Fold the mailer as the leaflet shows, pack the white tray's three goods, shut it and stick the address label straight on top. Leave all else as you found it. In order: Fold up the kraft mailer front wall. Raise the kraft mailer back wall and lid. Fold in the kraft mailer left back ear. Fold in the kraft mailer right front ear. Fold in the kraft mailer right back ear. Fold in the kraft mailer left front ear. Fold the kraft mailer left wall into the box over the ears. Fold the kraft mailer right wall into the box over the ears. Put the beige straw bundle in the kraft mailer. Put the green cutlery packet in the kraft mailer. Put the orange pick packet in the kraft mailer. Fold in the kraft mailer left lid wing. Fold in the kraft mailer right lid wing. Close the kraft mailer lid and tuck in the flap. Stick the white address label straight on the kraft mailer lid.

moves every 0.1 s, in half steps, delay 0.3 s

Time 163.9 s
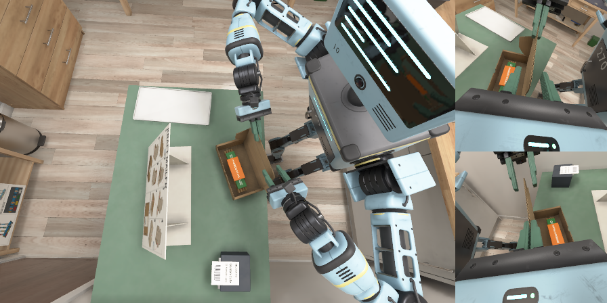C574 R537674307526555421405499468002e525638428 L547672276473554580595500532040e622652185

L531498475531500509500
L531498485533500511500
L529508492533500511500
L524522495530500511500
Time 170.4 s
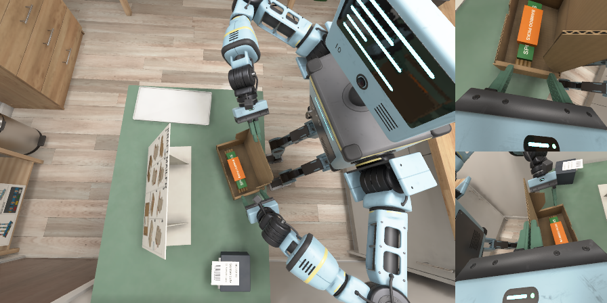C574 R535674306534554423406514468002e523642425 L535716263480578559595501532070e606651188

R484508499512500465500
R487510499512500462500
R487512499512500462500
R487514499512500462500e490518480
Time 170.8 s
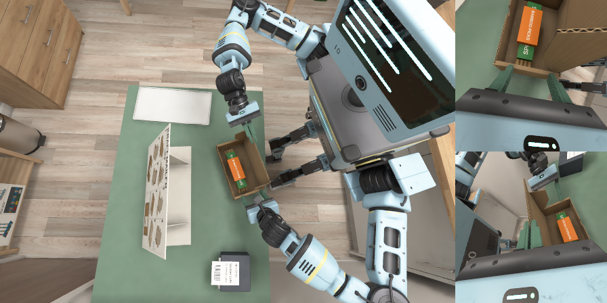C574 R532674305547551427412538470002e520646421 L535716263479578559595501532070e606651188

R487516499512500462500
R487516499513502463500
R487516499513502463500
R487516499512502465500
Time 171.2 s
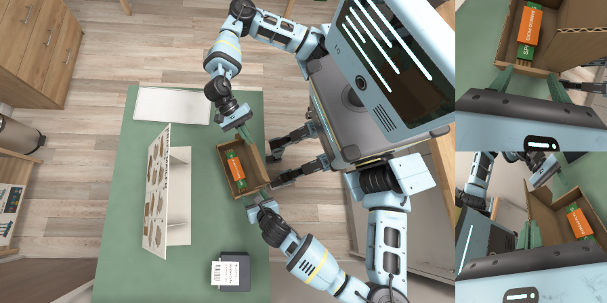C574 R529675305560542432426563475002e518650416 L535716263479578559595501532070e606651188

R488516501512502465500
R491518501512502465500
R493518500512502465500
R493520500512502465500
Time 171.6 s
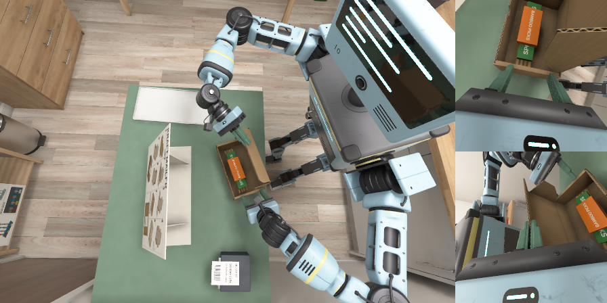C574 R527678304571529436449584482002e516655412 L535716263479578559595501532070e606651188

R491520501512502465500
R491520501513502466500e498522487
R493520500513502466500e499520488
R494520502513502466500e500524493
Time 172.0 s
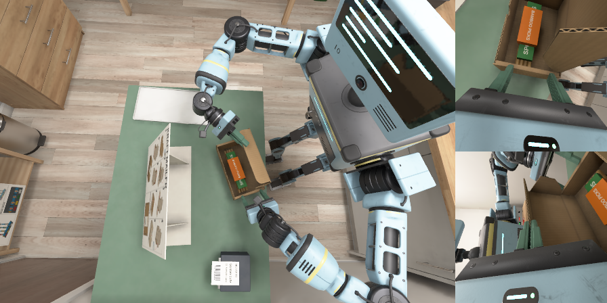C574 R526680304576517438471595490002e516662408 L535716263479578559595501532070e606651188

R497520502513502466500e501526494
R498518504511502467500
R498518504511502467500
R500520503513502466500
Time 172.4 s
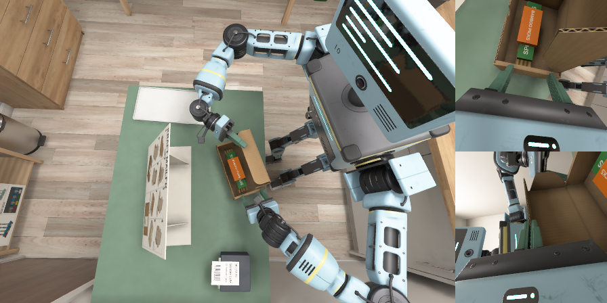C574 R526683303579502439497600499002e515667405 L535716263479578559595501532070e606651188

R500520503513502466500
R498520504513502466500
R497520502513502466500
R497518502512502469500
